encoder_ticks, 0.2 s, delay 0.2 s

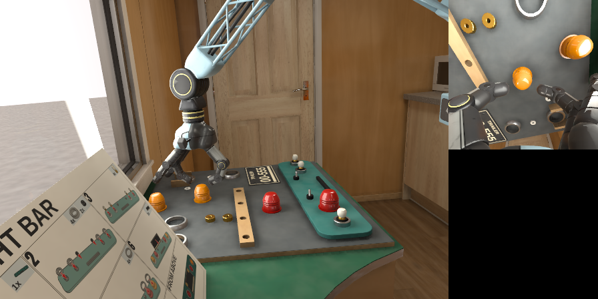R joints -14 52 -17 84 19 46 -3, 829 50 67, 1 1 -100, 99 -11 0, 51, tips 0 -38 160, 30 125 157, 0 36 162, -30 122 160. Torso joints 592. Base. Camera 550 847 381, 24 -94 -26, -97 -22 -9
1886,2644,1859,3008,2265,2568,2009,51,0,-38,160,30,125,157,0,36,162,-30,122,160,592,0,0,2048

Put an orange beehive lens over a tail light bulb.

1886,2648,1861,3010,2266,2561,2009,51,0,-39,160,30,125,157,0,36,162,-30,125,156,592,0,0,2048
